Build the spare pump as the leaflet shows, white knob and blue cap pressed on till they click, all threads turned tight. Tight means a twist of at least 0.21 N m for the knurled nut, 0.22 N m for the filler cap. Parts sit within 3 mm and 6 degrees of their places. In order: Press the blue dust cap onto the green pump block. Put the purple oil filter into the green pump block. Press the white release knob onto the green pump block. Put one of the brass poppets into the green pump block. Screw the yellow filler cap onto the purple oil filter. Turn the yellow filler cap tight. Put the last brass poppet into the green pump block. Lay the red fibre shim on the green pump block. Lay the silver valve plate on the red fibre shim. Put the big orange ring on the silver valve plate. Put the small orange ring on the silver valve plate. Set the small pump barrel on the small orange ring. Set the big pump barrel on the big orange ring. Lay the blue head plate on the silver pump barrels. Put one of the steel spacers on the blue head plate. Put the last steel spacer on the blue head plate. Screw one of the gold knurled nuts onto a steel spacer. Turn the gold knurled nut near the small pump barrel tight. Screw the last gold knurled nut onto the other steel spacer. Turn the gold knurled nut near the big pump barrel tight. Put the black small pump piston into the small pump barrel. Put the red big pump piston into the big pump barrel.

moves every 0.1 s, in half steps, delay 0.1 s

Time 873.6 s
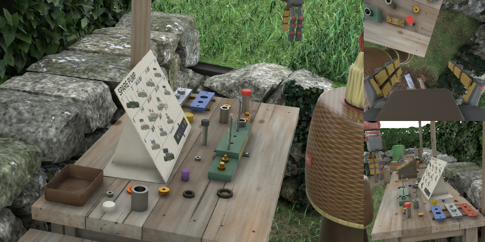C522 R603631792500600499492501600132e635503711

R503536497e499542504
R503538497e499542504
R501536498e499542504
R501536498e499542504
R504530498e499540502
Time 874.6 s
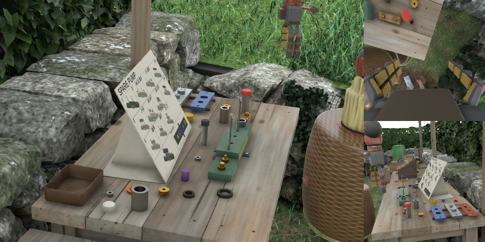C522 R603645792500600499492501600132e635518710

hold
R477502487499490502460
R450506476500480503460
R425508466501472506460
R410510459499466507500
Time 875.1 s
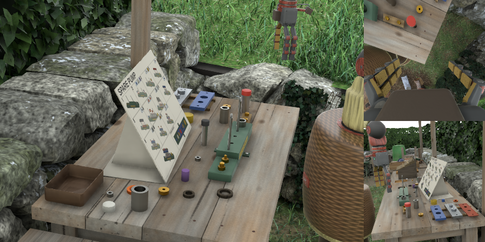C522 R593646787498600499479500598132e632519709

R405512455498462506500
R404512456497462507500
R403512455495462509460
R403514455495462509460
R404514454497462507460
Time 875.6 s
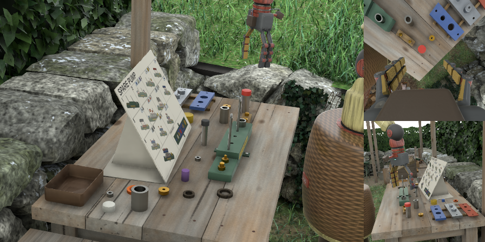C522 R567650776494600495446501584101e622521710

R402512452497462507460
R401510454495462509460
R403512455494462508460
R403512455495462506460
R403512455496462505466
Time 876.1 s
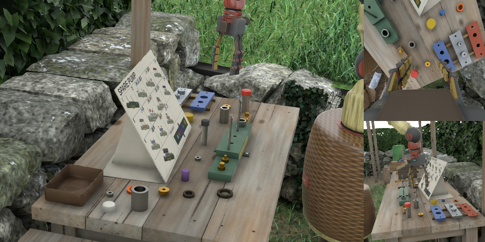C522 R539654764492599489420501560066e608527712

R403512455496462505500
R404512454497462503500
R403510455499462502500
R404512456500464503500
R410514459500466503500
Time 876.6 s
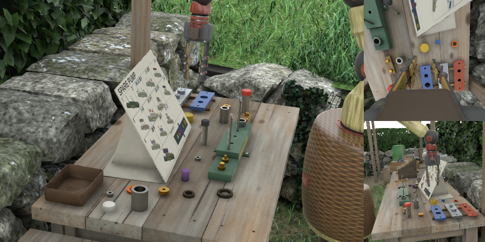C522 R513659752496599485404501529041e591536712

R418514462500468503500
R434530467499472502500
R450548476499480502500
R473552486499488502500
R489544494500496503500
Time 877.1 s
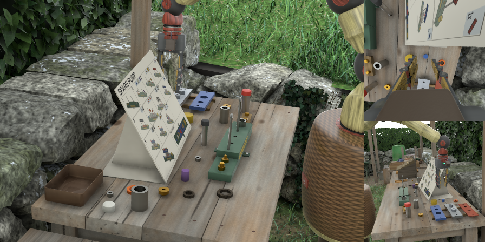C522 R496669744500599484400501506041e577547713

R501524498
hold
hold
hold
R501498498
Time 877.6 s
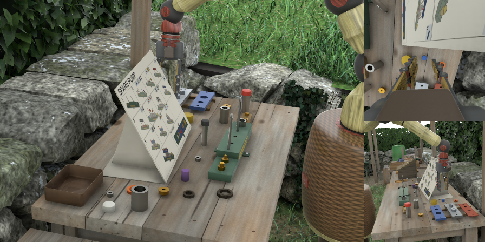C522 R496672744499599484400500506041e576549713

hold
R503494497
hold
hold
hold
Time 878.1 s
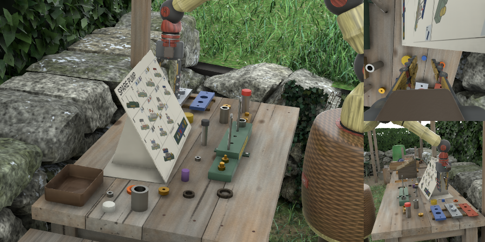C522 R496672744499599484400500506041e576548713

hold
R503514497
R504530498
R504540498
R501538498
R503540497
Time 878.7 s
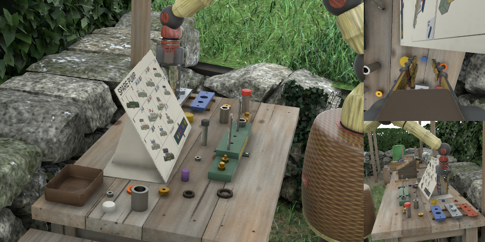C522 R496679744499599484400500506041e574553714

R503540497
R504538498
R504534498
R504524498
R501510498
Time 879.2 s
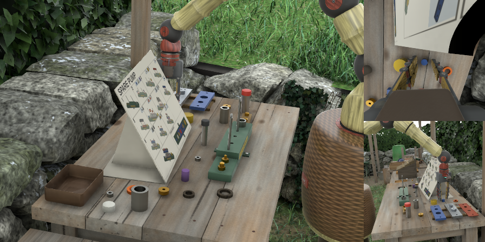C522 R496691744499599484400500506041e571558716

R501502498
hold
R501496498500498500460
hold
R501496498500500500500
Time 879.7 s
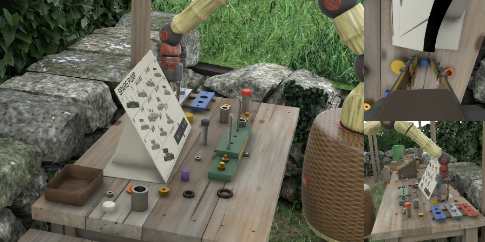C522 R496692744499599484400500506041e570559716

hold
hold
hold
hold
hold
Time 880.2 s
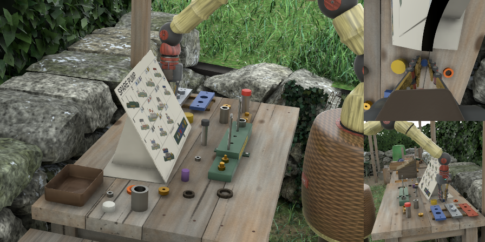C522 R496692744499599484400500506020e570559716

hold
hold
hold
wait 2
R504496498
hold
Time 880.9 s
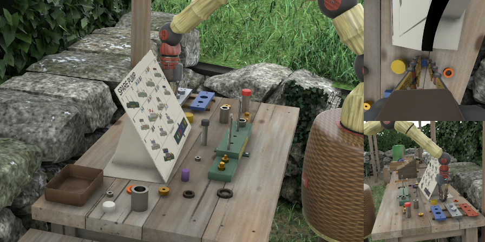C522 R496692744499599484400500506019e570559716

hold
hold
R503470497
R503440497
R501410498
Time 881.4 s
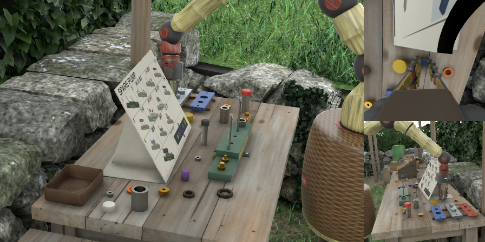C522 R496686744499599484400500506019e572555715

R504400498
R503396500
R504404498
R514422496
R527440491500502500500
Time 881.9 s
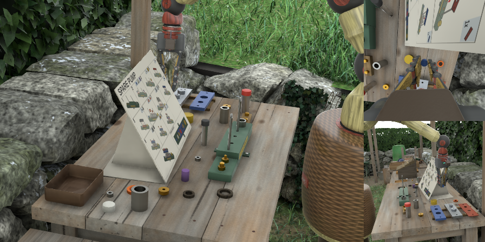C522 R497662744499599484400500506019e580543711

R549454480
R568464470500502500500
R583476457498504499500
R591482445500504497500
R587486434500504497500
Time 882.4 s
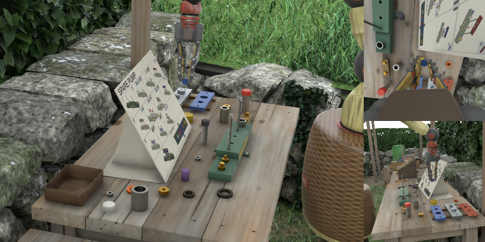C522 R515654735498599485400499509019e596530703

R579486425498504499500
R569488414498504499500
R559486407500504497500
R550486402500504497500
R542486400498504499500
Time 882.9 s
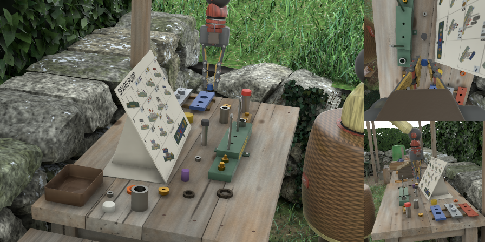C522 R533651712498599485401500513019e612520689

R533486395497504500500
R527486393497506500500
R521486391
R514486390498504499500
R508486391498504499500
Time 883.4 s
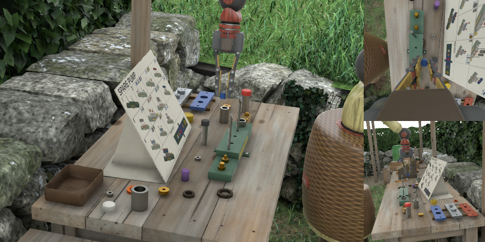C522 R540648683497599486402500518019e624515678

R504486390497504500500
R500492392497504500500
R497498395497504500500
R494512403497504500500
R492526411496504502500
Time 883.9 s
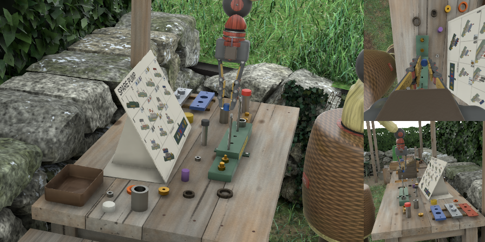C522 R540648655497599486402500522019e625515671

R492546424496504502500
R492562437
R494578457497502500500
R497586475
R499574489
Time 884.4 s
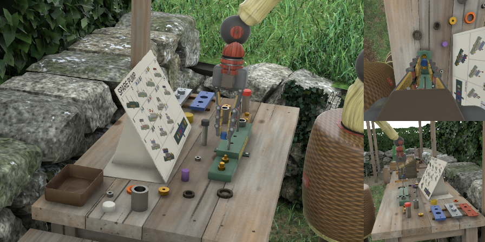C522 R539666640497599485403501524019e611521666

R499552494
R501526498
hold
hold
hold
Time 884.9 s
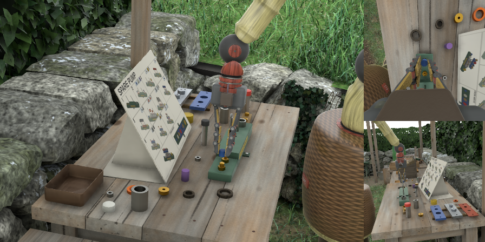C522 R538674639496599485403500524019e606524664

hold
hold
R500498503
R499498504
hold
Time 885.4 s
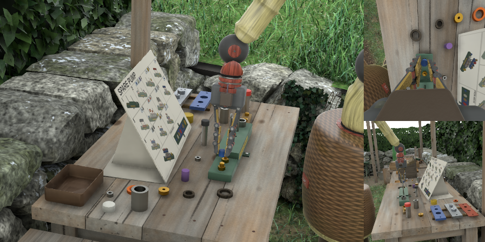C522 R538674640496599485403500524019e606524664

hold
hold
R506502505
R507508508
R505512507
R503514505
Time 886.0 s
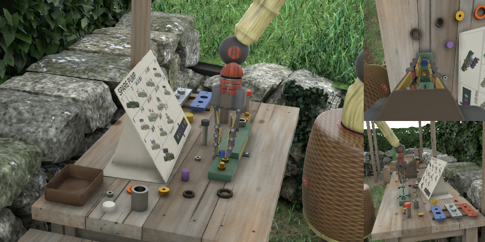C522 R539676640496599485403500524019e605525664

R503514503
R502514501
R502512501
R502510501
R502510501
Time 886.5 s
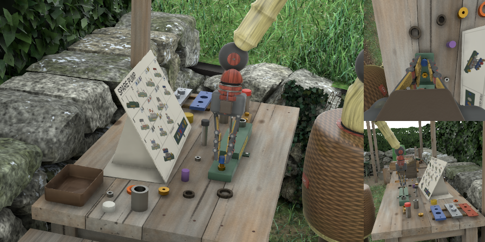C522 R539680640496599485403500524019e602527664

R503510503
R503510503
R502506501
hold
hold
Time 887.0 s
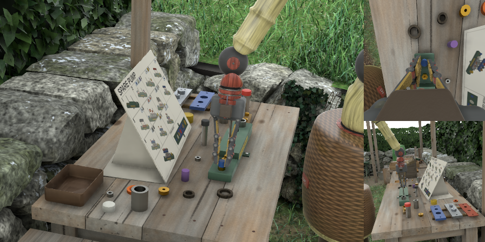C522 R539682641496599485403500524019e601528664

R502506501
R502512501
R503518503
R503524503
hold
hold
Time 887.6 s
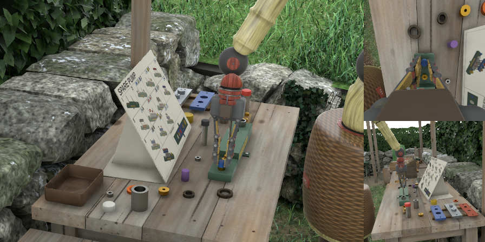C522 R539683641496599485403500524019e600529663

hold
R504514501
R504508501
R504500501
R503494503
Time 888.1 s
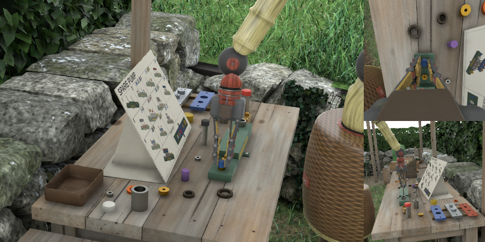C522 R539683641496599485403500524019e600529663

R503492503
hold
hold
R503492503500500500515
hold
hold
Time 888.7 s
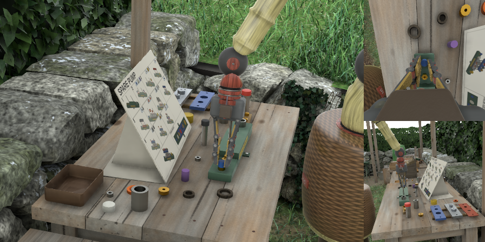C522 R539683641496599485403500524019e601528664

hold
hold
R502498501
hold
hold
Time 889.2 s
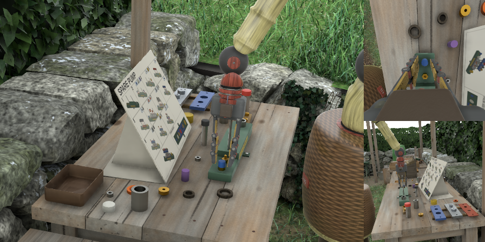C522 R539682641496599485403500524034e601528664

hold
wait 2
R502470501
R499444502500504500508
R488432498503518500500
R478438495507534498500
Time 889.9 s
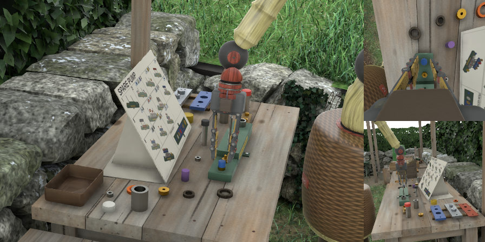C522 R538675640496599485404500527034e607524664

R465460492508548496500
R456486491509558495500
R449508487509566492500
R447518486510574490500
R444522486506580492500
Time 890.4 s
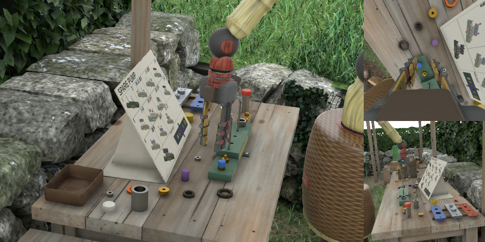C522 R527670637497600496430500571042e598527659

R447522486504578495500
R453522488501568498500
R462522490499556502500
R475528496499538502500
R488530498499520502500
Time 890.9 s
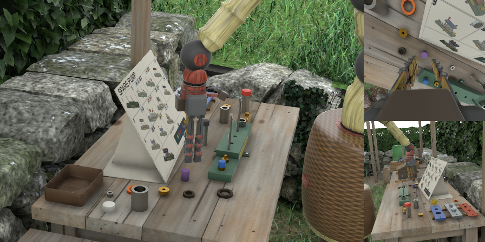C522 R514677633500600500484500599042e586535655

R497520500
hold
hold
R503496503
hold
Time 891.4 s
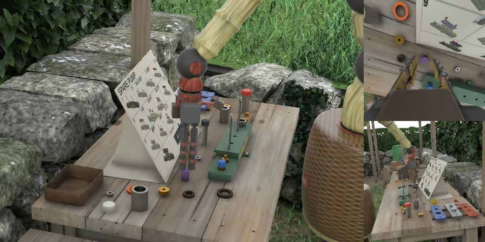C522 R513681633500600500489500599042e584537654

hold
R500508503500502500500
R503518503
R503522503
R503516503
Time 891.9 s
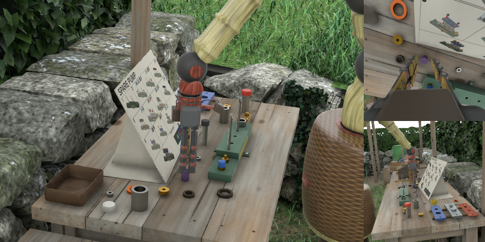C522 R513685633500600500490500600042e582539654

R503512503
R503510503
hold
hold
R500496503500500500460
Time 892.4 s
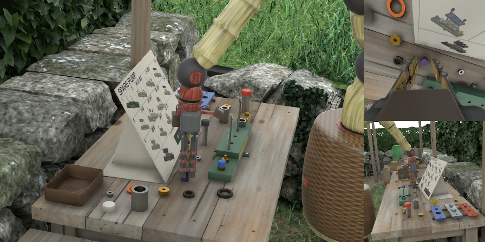C522 R513687633500600500490500600042e581540654

R502496501500500500460
R502496501500500500460
hold
R503498503499500502464
hold
R503498503500500500500
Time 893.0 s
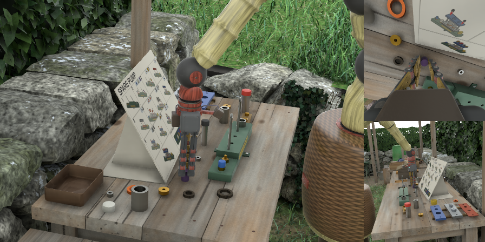C522 R513687633500600500490500600021e581540654

hold
hold
hold
R500496503
hold
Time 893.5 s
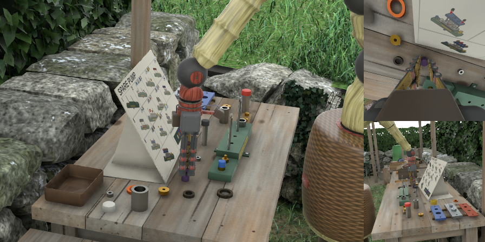C522 R513687633500600500490500600020e581540654

hold
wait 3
R504496501
hold
hold
hold
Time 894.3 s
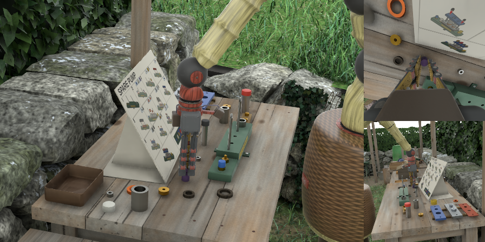C522 R513687633500600500490500600020e581540654

R501474506500498500500
R501450511
R500440528500492500500
R500444548500486500500
R498456570500478500500
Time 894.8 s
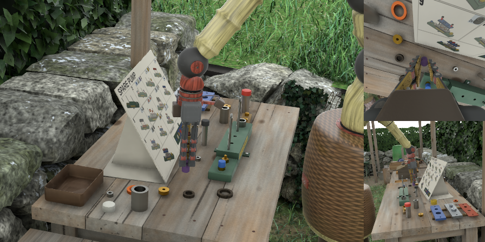C522 R513678637500600500486500599020e587534658

R498466586501474498500
R502472597501470498500
R504472601501470498500
R510472600503470500500
R512470600502468501500
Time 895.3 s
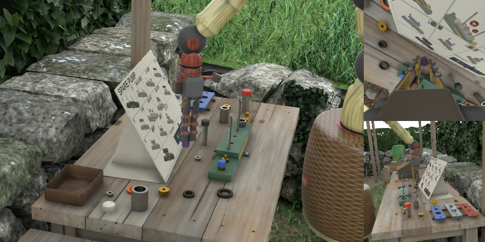C522 R513670661500600499461501592020e591529670

R518470599502468501500
R522470600503468500500
R528472597503468500500
R533474593501470498500
R541480587501472498500
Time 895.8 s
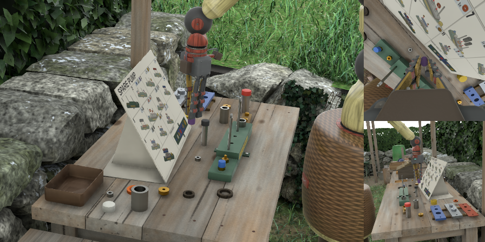C522 R518663687499600499435500576020e599525680

R546488580503470500500
R560498576503470500500
R569500573501468498500
R581502565501468498500
R587504554503468500500
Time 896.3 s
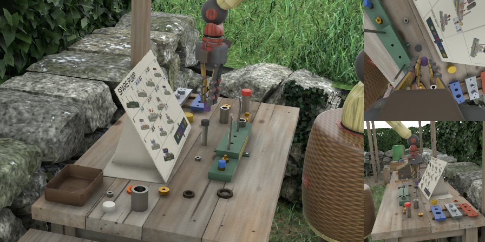C522 R533661709500600499416500554020e609521687

R593504541503468500500
R591504530501470498500
R580508518503474497500
R562516509503480497500
R542526503501486498500
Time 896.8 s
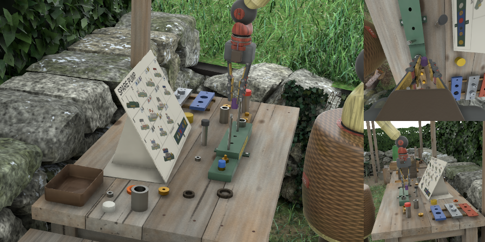C522 R555664718499600500405500530020e621518687

R523530500
R511520499500498500500
R506506499
hold
hold
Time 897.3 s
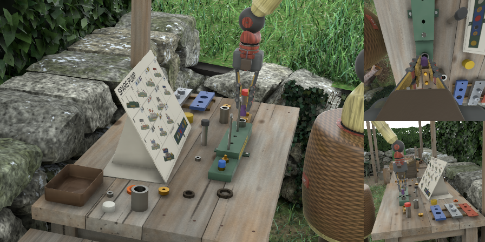C522 R560669718500600500403500526020e620519688

hold
hold
hold
R500498497
hold
hold
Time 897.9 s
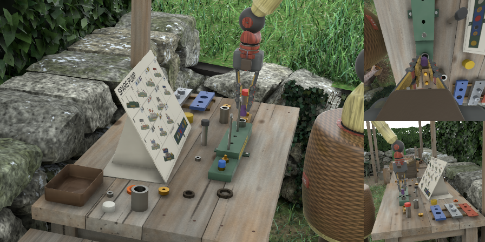C522 R559669718500600500403500526020e619519688

hold
R501502498
R498508499
R497514497
R498514499
R501512498
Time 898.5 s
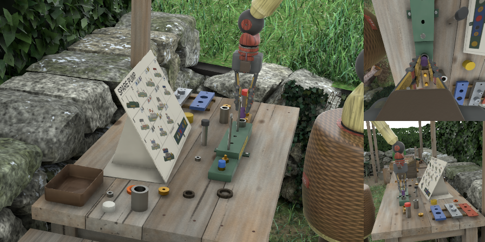C522 R559672718500600500403500526020e617521689

R503510500
R503510500
R503512500
R501514498
R501516498
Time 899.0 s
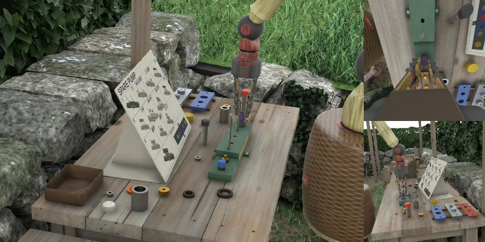C522 R559675718500600500403500526020e614522691

R503516500
R503512500
R504508498
Re481500508
hold
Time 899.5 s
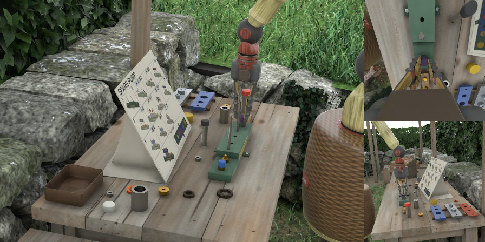C522 R559678718499600500403499526020e613523692

hold
R504502498501500498515
hold
hold
hold
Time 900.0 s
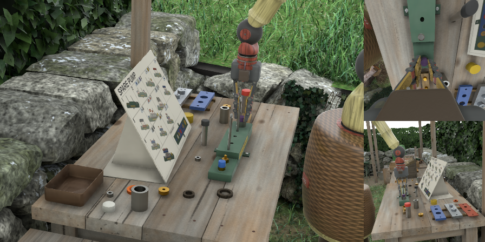C522 R559678718500600501403500526020e612523692

hold
hold
hold
hold
hold
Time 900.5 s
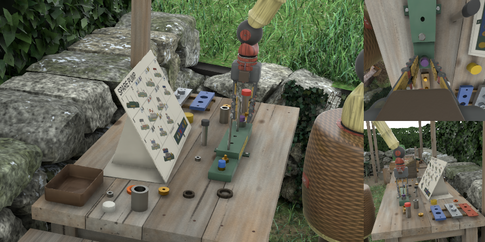C522 R559679718500600501403500526035e612523692

hold
R501468498
R503436500
R503410500
R503398497500500500517
R494402488
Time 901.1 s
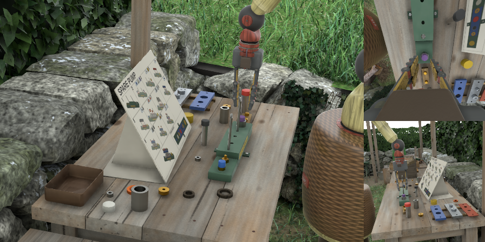C522 R559662718500600501403500526035e624516686

R487416474498502499500
R476440453498506499500
R466460434500508500500
R460480416500508500500
R453492406497510500500
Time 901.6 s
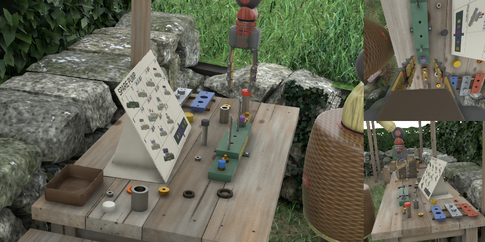C522 R552647704500600501405500531052e630513679

R451498402497510500500
R448498402499510502500
R448498402499512502500
R448500402496512502500
R448500405496510502500
